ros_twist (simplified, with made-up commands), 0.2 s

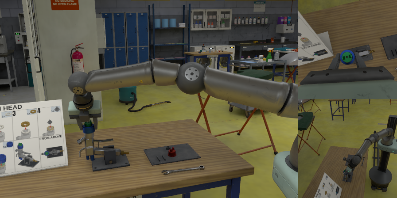R 780 -223 1021, 8 -49 -87, -99 -16 0, 45. Base. Camera 490 720 1383, 5 -96 -26, -100 -5 -2

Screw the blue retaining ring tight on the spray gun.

twist: {linear: {x: 0.000, y: 0.002, z: 0.000}, angular: {x: 0.00, y: 0.00, z: -0.02}}
gripper: {position: 0.062}
cmd_vel: {linear: {x: 0.000, y: 0.000}, angular: {z: 0.00}}
